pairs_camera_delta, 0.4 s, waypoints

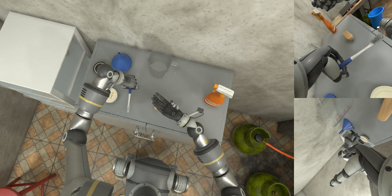R 71 2 848, -53 -57 -63, -59 -30 76, 81, tips 13 -11 103, 18 87 105, 3 89 105, -11 89 102, -23 85 87. L -83 -49 1035, -1 23 97, -100 -8 1, 4, tips 14 -27 90, 15 -49 91, 6 -37 55, -8 -34 49, -18 -33 45. Camera 1064, 0 -23 -97

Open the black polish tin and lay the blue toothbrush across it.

R: position x=+0 y=+0 z=+0 rotation rx=+0.0 ry=+0.3 rz=-0.2 thumb thumb_x=+0 thumb_y=+0 thumb_z=+0 index index_x=+0 index_y=+2 index_z=-1 middle middle_x=+0 middle_y=+0 middle_z=+0 ring ring_x=+0 ring_y=+0 ring_z=+0 little little_x=+0 little_y=+2 little_z=-1 | L: position x=-92 y=-13 z=-1 rotation rx=+0.1 ry=-1.9 rz=-8.4 grip=-4 thumb thumb_x=+0 thumb_y=-5 thumb_z=-2 index index_x=+0 index_y=+4 index_z=-2 middle middle_x=+0 middle_y=-1 middle_z=-2 ring ring_x=+0 ring_y=-1 ring_z=-2 little little_x=+0 little_y=+0 little_z=-1
